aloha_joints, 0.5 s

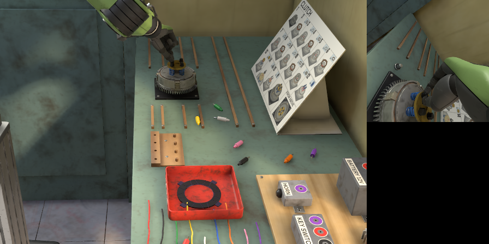R joints -23 47 97 -42 28, 378 -503 106, 0 -47 -88, 100 -8 5, 0, tips 13 37 123, 16 56 124, 6 43 69, -10 41 61. Torso joints 918. Base. Camera -1148 -604 814, 85 3 -53, 5 -100 3
[-0.397, 0.826, 1.688, -0.733, 0.482, 0.00, 0.013, 0.037, 0.123, 0.016, 0.056, 0.124, 0.006, 0.043, 0.069, -0.010, 0.041, 0.061, 0.918, 0.000, 0.000, 0.000]

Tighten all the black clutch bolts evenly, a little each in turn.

[-0.132, 0.696, 1.611, -1.355, 1.225, 0.00, 0.019, 0.049, 0.120, 0.017, 0.049, 0.121, 0.006, 0.044, 0.064, -0.010, 0.042, 0.057, 0.918, 0.000, 0.000, 0.000]
